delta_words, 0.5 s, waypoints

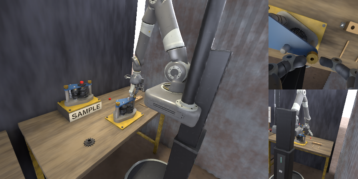R 41 416 917, 0 100 0, 42 0 91, 28, tips 0 -27 158, 30 120 161, 0 24 160, -30 119 162. Base. Camera 589, 3 37 93, 100 -9 0

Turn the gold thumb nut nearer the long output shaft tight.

R left 2 up 1 ccw 61 close 1t500501500i500505496m500500500r500506495 B500500500
